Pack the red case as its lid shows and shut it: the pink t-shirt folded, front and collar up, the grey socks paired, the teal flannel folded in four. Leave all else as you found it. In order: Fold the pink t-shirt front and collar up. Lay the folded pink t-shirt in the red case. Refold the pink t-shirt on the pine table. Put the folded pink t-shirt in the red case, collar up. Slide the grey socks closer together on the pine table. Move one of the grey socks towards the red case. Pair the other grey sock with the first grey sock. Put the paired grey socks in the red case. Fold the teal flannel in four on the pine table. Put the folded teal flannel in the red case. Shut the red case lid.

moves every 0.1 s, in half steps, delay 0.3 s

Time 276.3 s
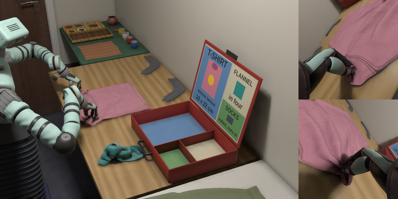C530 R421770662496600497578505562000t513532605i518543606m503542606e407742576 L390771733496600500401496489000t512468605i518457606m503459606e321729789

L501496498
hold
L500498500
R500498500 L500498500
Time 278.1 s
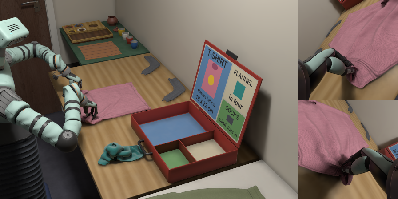C530 R420767665496600497578505562000t513532605i518543606m503542606e409740580 L391767730496600500401496489000t513468605i518458606m503460606e326727787

R495492503
R498494499 L499496498
hold
hold
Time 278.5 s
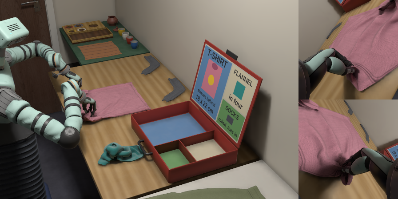C530 R419764666496600497578505562000t513532605i518543606m503542606e411738582 L392764727495600500401495489000t513468605i518458606m503460606e329726786

R497498497500498500500 L499490496499500502500
R497500495500496500500 L501484490
R496502491500494500500 L503476482499502502500
R495502486500492500500 L506468477499502502500
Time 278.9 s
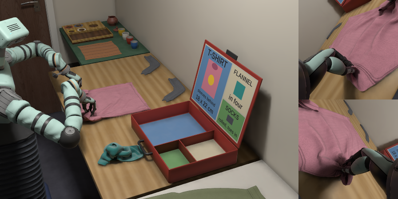C530 R419764666496600497578505563000t513532605i518543606m503542606e411738581 L392763727495600499401495489000t513468605i518458606m503460606e329726786

R496504483500492500500 L508464471501502504500
R496506483500492500500 L509462467
R496504484500492500500 L510462463499502502500
R495504486500492500500 L510466461499502504500
